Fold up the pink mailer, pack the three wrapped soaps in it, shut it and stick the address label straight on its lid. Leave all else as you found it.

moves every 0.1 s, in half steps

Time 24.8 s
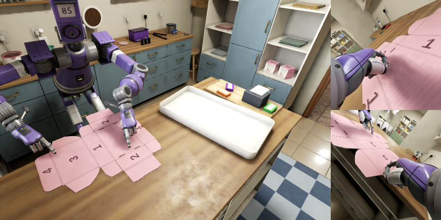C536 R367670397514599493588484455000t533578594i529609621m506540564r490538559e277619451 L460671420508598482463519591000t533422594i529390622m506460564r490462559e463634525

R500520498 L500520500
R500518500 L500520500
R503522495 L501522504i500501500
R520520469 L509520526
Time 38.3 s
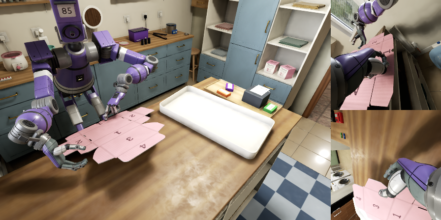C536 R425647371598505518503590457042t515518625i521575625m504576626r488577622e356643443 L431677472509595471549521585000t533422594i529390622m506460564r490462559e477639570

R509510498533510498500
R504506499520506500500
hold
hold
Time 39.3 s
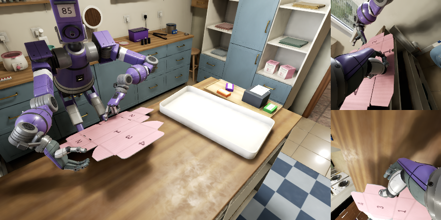C536 R426648371599501514503596471042t515518625i521575625m504576626r488577622e356639442 L432678472510595470549521585000t533422594i529390621m506460564r490462559e477639571

Li499501500
hold
R504502499t500504500i500498500m500497500r500497500 Li499502501
R520504500t500506500i500495500m500494500r500494500
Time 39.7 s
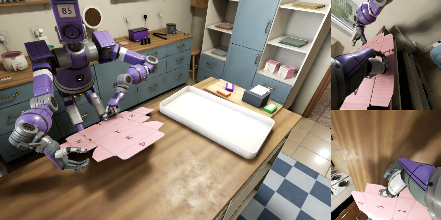C536 R427648371599501514503596471039t515520625i521574625m504574626r488575622e356639442 L431678472510595470549521585000t533422594i529390621m506460564r490462559e477639571

R538506502t500506500
R546502505t500505500i500495500m500494500r500494500
R545496507t500505500i500495500m500494500r500494500
R545492509t500505500m500494500r500494500
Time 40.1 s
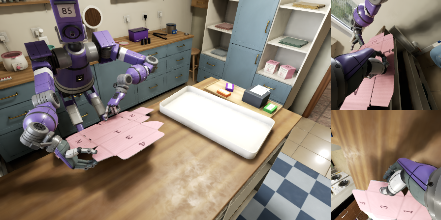C536 R437648372599501514503596471025t515526625i521567625m504566626r488567622e360634442 L431678472510595470549521585000t533422594i529390621m506460564r490462559e477639571

R543492509t500505500i500495500m500494500r500494500 Li499502501
R525494505t500505500i500495500m500494500r500494500
Rt500505500i500495500m500494500r500494500
Rt499505500i500495500m500494500r500494500
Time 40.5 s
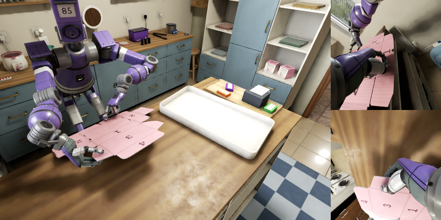C536 R441647373599501514503596471013t516532625i521561625m504559626r488560622e363631443 L431678472510595470549521585000t533422594i529390621m506460564r490462559e477639571

Rt499505500i500495500m500494500r500494500
Rt500505500i500495500m500494500r500494499
Rt500506500i500495500m500494500r500494499 Li499501501
Rt500506500i500495500
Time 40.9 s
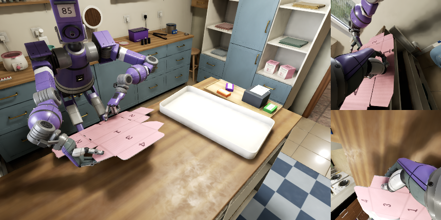C536 R441647373599501514503596471002t515537625i521555626m504553626r487553622e363631443 L431678472510595470549521585000t533422594i529390622m506460564r490462559e477639571

Rt500501499i500495500m500499499r499500500
Rt500506498i500499499m500497498r500499500
Rt501511496i500497498m500496497r500498499 Li499500500
Rt502516495i500495498m500495498 L500500498500498502500
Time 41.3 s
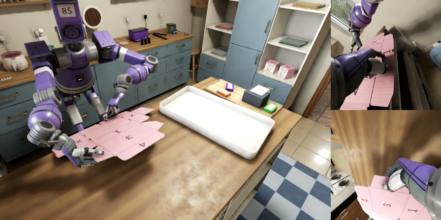C536 R441647373599501514503596471000t515538625i521553625m504552626r487553622e363631443 L431678472510595470549521585000t533422594i528390622m506460564r490462559e477639571

Ri500494498m501494498r501497499 L502486498505492513500e504488499
Rt501514495m501494497 L503470495509486524500e507480495
L509456486513482527500i501500500
L517452477514478523500
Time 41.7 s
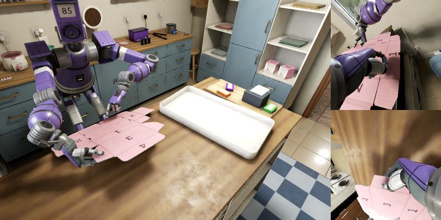C536 R441647373599502514503596471000t515539625i522553625m504552626r488553622e363631443 L433671470497597478535522591000t533422594i528390622m506460564r490462559e478636569

L526450462512470513500
L537456448509466504500
L545472438506462499500
L545494438502464498500
